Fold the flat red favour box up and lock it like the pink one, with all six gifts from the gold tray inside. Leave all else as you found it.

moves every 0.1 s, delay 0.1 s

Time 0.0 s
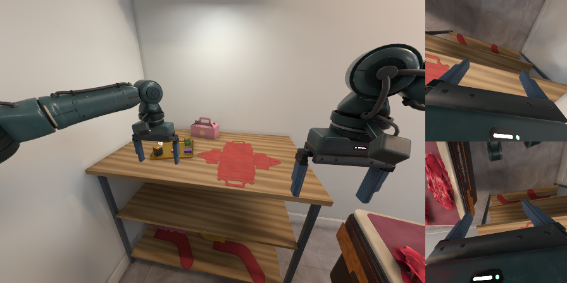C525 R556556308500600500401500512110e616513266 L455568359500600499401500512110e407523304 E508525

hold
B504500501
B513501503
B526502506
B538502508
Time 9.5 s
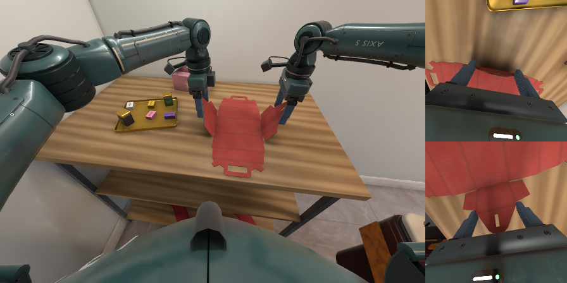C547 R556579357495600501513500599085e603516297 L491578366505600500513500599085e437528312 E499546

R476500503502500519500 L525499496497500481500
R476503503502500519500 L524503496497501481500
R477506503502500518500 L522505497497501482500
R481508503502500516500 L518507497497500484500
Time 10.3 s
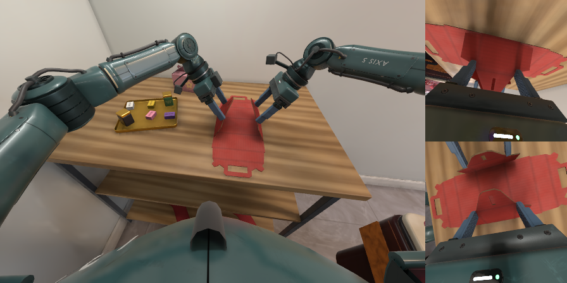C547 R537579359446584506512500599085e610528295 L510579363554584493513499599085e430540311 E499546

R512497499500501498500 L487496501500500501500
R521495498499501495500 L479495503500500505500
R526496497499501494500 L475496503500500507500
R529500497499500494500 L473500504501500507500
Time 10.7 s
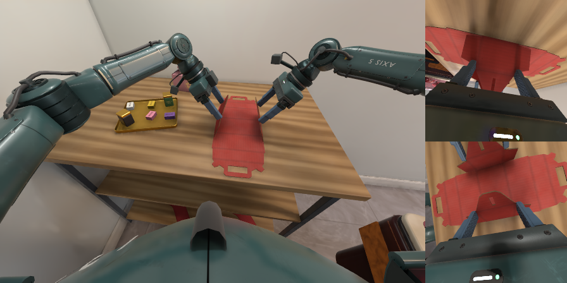C547 R541578359446584507512500599085e612528293 L506578364555584493513500599085e428540311 E499546

R528504497499500494500e505499495 L474503504501500505500e488494497
R523507497e507499492 L478505503500500503500
R518507497 L484505502
R511502494 L491500497
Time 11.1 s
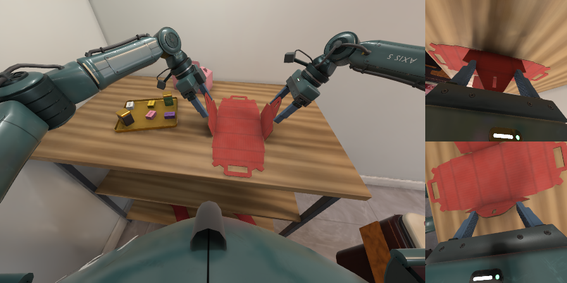C547 R552577357451587506513500599085e615526289 L495578365548587494513500599085e423537310 E499546

R505497489 L498496491
R503496483 L501495483
R504498477 L503498477
R504500472 L504500472
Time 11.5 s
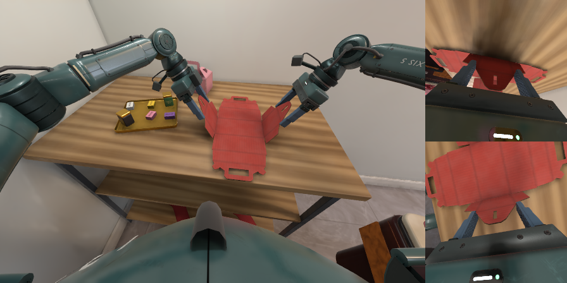C547 R555578353452587506513500599084e619527285 L493578361548587494513500599085e418537308 E499546

R504500470 L504500470
R504500471 L504500471
R504501474 L503501474
R502503481 L502502481e492497496
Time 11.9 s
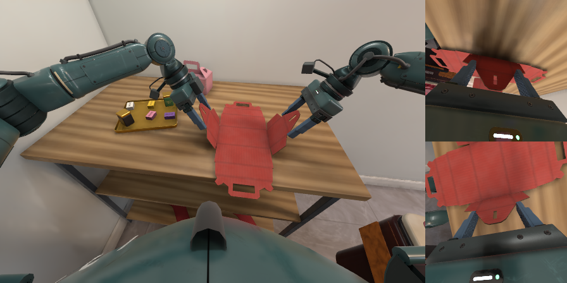C547 R557578340452588506513500599084e625528275 L495578348548588494513500599085e410538305 E499546

R501504487 L501504487
R501503493 L501503494
hold
hold
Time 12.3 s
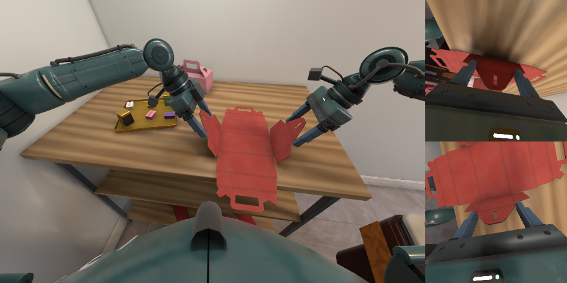C547 R558578334452588506513500599084e628530270 L495578342548587494513500599085e408537304 E499546

hold
R500501500500500500526 L500500500500500500526
hold
hold
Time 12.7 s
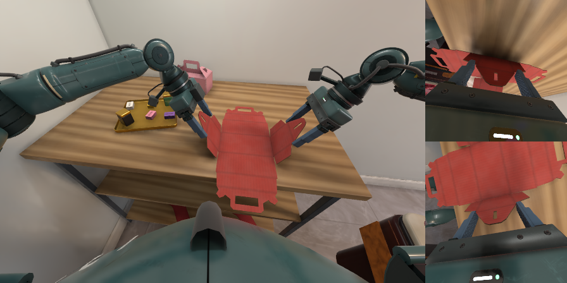C547 R558578334452587506513500599089e628530270 L496578342548587493513500599093e408537304 E499546

hold
hold
hold
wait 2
R501500500 L500497500
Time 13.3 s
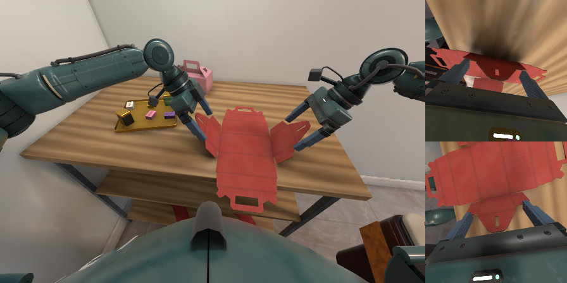C547 R558578334452587506513500599110e628530270 L496578342548587493513500599110e408537304 E499546

R503501500 L500492500
R505502500500500501500 L501488500
R505502500 L503485500
R505502500500499501500 L508485499498497500500
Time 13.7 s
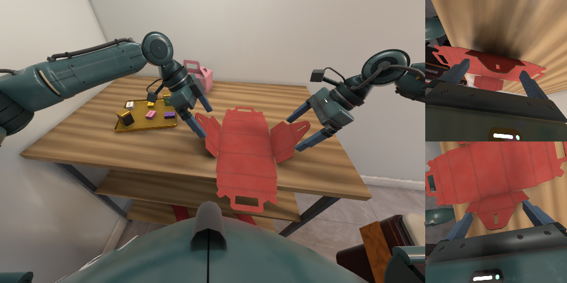C547 R559579334451587506513500599110e628530269 L496574342548587493513500599110e408536304 E499546

R505503499500499501500 L513486497494491500500
R506503499500500501500 L518490497492487500500
R507503500501500501500e502499495 L522495497491485500500
R507503500501500501500 L524499496490485500500
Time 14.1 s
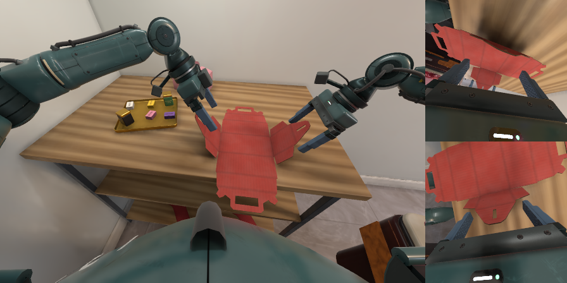C547 R561580333450586506512500599110e629531268 L501569342549587493502507600110e412533305 E499546

R507504500500500501500 L525501496490485500500
R506505499 L526502497490485499500
R506506499500500501500 L526502497490485499500e517496505
R503507500500500502500 L525504496490486500460
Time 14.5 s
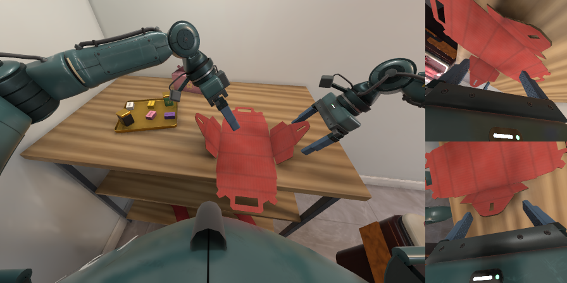C547 R564582333449586506512500599110e630532266 L513570340551585491476524594110e419532308 E499546

R499507501 L525506496490486500460
R496506501500500501500 L525509497490485499460
R495505500 L523511497490485499460
R494504500500500501500 L522512497490485500468
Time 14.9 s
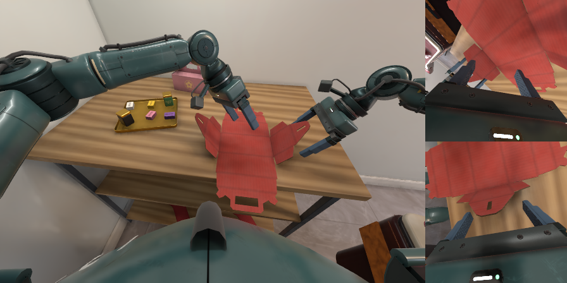C547 R564585334447584506512500599110e630533265 L524573339554584490456538582083e427532310 E499546

R494503501 L521514498490485500500
R494502501500500501500 L520515498490485500500
R494502501 L519514498490485500500e512503501
R495501501501500501500 L518513497491485499500e510503501
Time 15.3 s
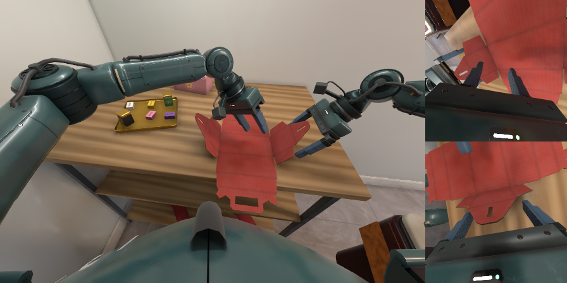C547 R562586334446584506512501599110e630533267 L532578338556582490441548565055e434535312 E499546

R495501500 L515512498491485499500e509502501
R495500500500500501500 L513511498490486500500e510504501
R496501501500500501500 L511511499490485500500e508506501
R496500501500500502500 L510510499490485500500e505505500
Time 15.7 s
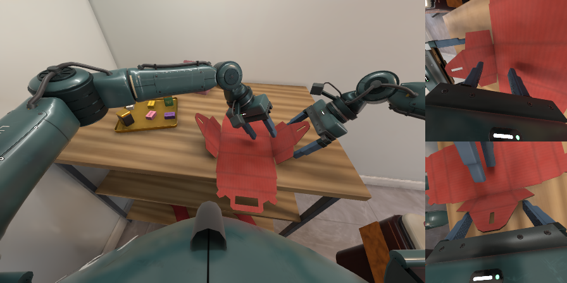C547 R559587334445583507512500599110e629533268 L540585337558581491428557539055e439536312 E499546

R496500500 L508509499490485499500e504500500
R498500501 L506508500491487500500e503502500
L505505500493489500500e502503500
R494497501 L503504500496493500500e502500500
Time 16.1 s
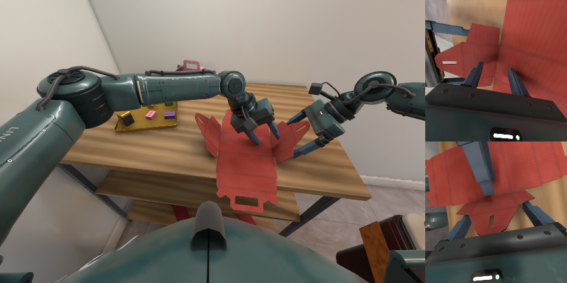C547 R558587334443582507512501599110e629533268 L543588337560579492423561517055e441537312 E499546

R485494501 L501502499498497500500
R480492502 L500501500
R482493503
R485494502501500501485
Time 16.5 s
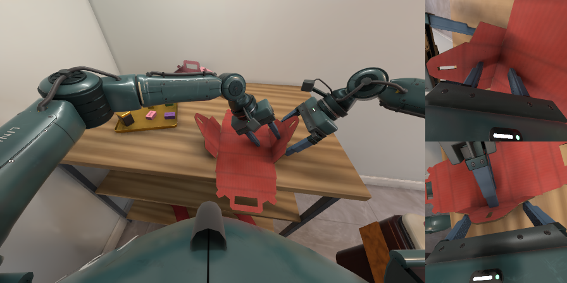C547 R552585335444582506512501599110e628532271 L543589337561579493422561509055e441537312 E499546

R486494502
R489495501500500501479
R493497501
R497499501
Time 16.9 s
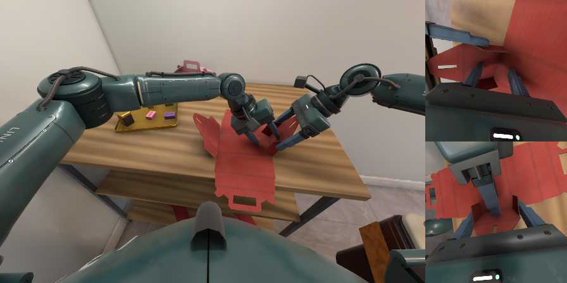C547 R548583335444582507512500599090e626531274 L543589337561579493422562509055e441537312 E499546

hold
R501500501501500501522
R503501500
R507503499500500500500
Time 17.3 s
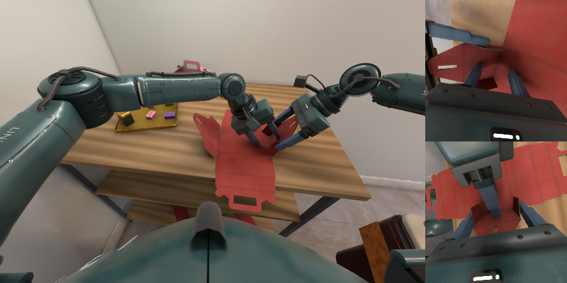C547 R548583336443582507512500599098e626531274 L544589337561579493422562509055e441537312 E499546

R512504499 L501501499
R515505498
R517506498
R513505499
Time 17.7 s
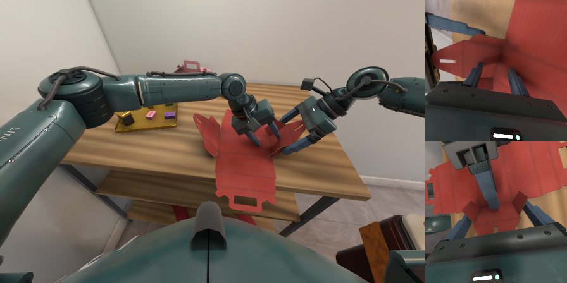C547 R552584335443582507512500599110e628532271 L544589337561579493422561509055e441537312 E499546

R507502499
hold
R500500500
hold
L498498500501501500500
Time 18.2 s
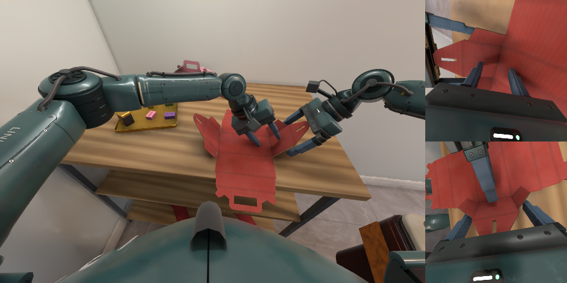C547 R556585335443582507512500599110e629533269 L544589337561579493422561509055e441537312 E499546

L495492500502503499500
R500496500 L492486501504506499500
R500490500 L489483502508510499500
R501484500 L487482502511514498540
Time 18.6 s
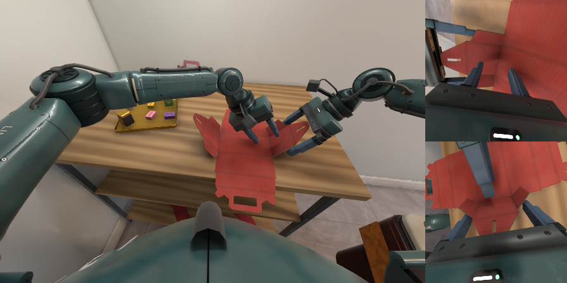C547 R556585335443582507512500599110e629533269 L542586337561579493423562515055e439536312 E499546

R501481499e500492498 L485480502511515498540
R500478499503496500500 L482479502511514499540
R498476500507489499500 L479479502512514499540
R491478501510486499500 L478480503511514498533
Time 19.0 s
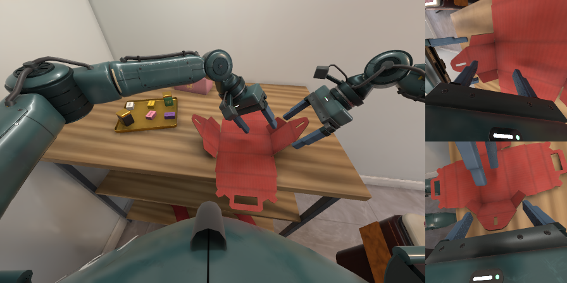C547 R556575334443582507507496600110e629530268 L534576338561579493431558544082e433534312 E499546

R481482503511485499500 L476482504511514498500e481493496
R474489503512484499500 L474485504511515499500
R471496504512484499500 L473487503511515499500
R470502504511485499500 L472491504511514499500
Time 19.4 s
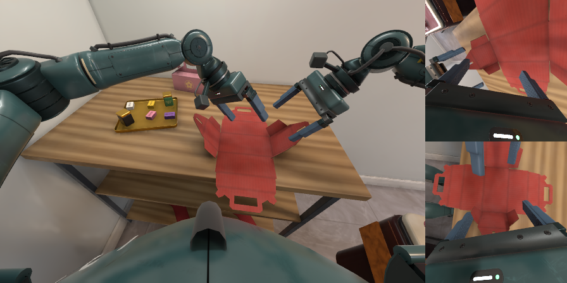C547 R547569335443581508484479596110e627528273 L523568339562578493445550567110e424532310 E499546

R470503504511485499500 L471494504511514499500
R471505504511485499460e488496518 L471497504511514498500
R471507504511485499460 L470499504511514498500
R472510504512485499460 L469501504511514499500
